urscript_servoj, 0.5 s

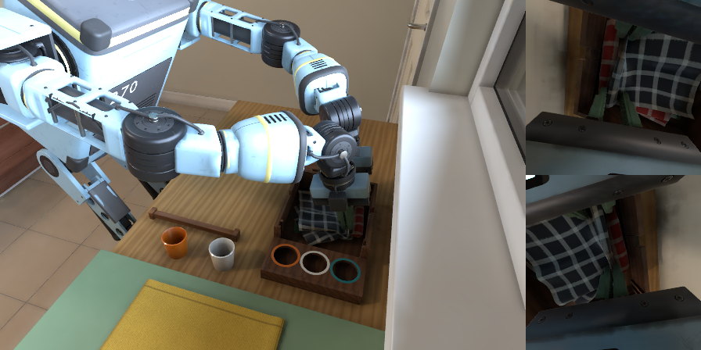R joints 111 9 -90 51 77 -69 -53, 698 -69 44, 26 9 -96, 96 12 26, 3. L joints 113 2 -97 50 78 -68 -32, 683 27 39, 27 -3 -96, -96 -13 -26, 25. Torso joints 361. Base. Camera 767 -633 605, -34 71 -62, 90 43 0
servoj([1.9312, 0.1495, -1.5680, 0.8876, 1.3388, -1.1982, -0.9331]) # right
rq_move(249) # right
servoj([1.9731, 0.0435, -1.6995, 0.8708, 1.3621, -1.1888, -0.5552]) # left
rq_move(198) # left
set_torso([0.361])
set_base([0.000, 0.000, 0.0000])

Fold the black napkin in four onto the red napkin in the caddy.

servoj([2.0335, 0.2454, -1.5772, 1.1158, 1.3500, -1.2914, -0.7391]) # right
rq_move(175) # right
servoj([2.1100, 0.1671, -1.7116, 1.1277, 1.4112, -1.2751, -0.4381]) # left
rq_move(175) # left
set_torso([0.360])
